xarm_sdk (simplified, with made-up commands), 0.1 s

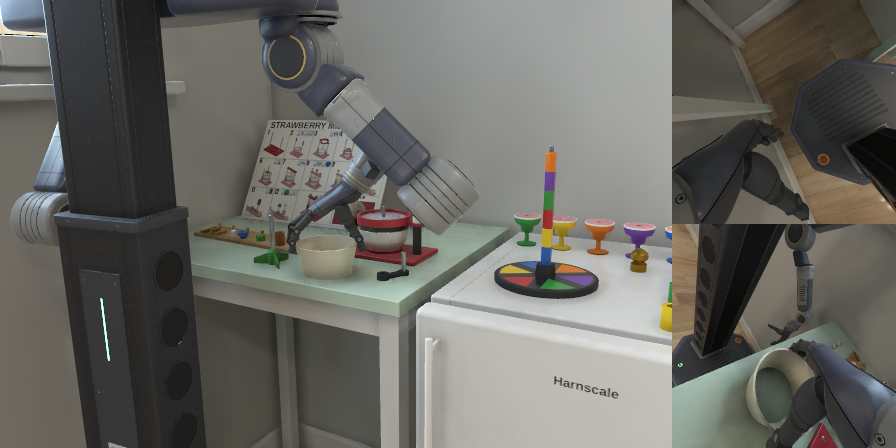R 246 -161 897, 0 0 -100, -38 93 0, 96, tips 4 -18 119, 24 118 115, 3 117 117, -15 113 115, -29 121 89. L 87 194 578, -67 -6 -74, -74 -6 67, 96, tips 15 12 123, 21 -106 124, 4 -106 125, -13 -107 122, -28 -104 102. Base. Camera -786 -679 1218, 88 43 -23, 43 -90 -3
right.set_servo_cartesian([246.5, -160.8, 896.9, -179.8, 0.1, -157.7])
right.set_gripper_position(850)
right.move_thumb(3.9, -17.8, 118.7)
right.move_index(24.0, 118.0, 115.2)
right.move_middle(3.3, 117.0, 116.7)
right.move_ring(-15.1, 113.4, 115.2)
right.move_little(-29.3, 120.8, 88.5)
left.set_servo_cartesian([86.6, 193.9, 578.1, 138.0, 0.0, -85.1])
left.set_gripper_position(850)
left.move_thumb(15.0, 12.0, 123.1)
left.move_index(21.1, -105.6, 124.2)
left.move_middle(4.0, -106.2, 125.3)
left.move_ring(-12.6, -106.9, 121.5)
left.move_little(-28.2, -104.4, 102.2)
base.move(0.0, 0.0, 0.0)

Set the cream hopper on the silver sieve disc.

right.set_servo_cartesian([246.5, -160.1, 896.6, -179.7, 0.2, -157.7])
right.move_thumb(1.2, -3.6, 122.8)
right.move_index(23.5, 113.8, 117.2)
right.move_middle(3.1, 112.9, 117.9)
right.move_ring(-14.8, 108.1, 117.1)
right.move_little(-29.0, 121.1, 88.6)
left.set_servo_cartesian([86.6, 193.9, 578.2, 138.0, 0.0, -85.1])
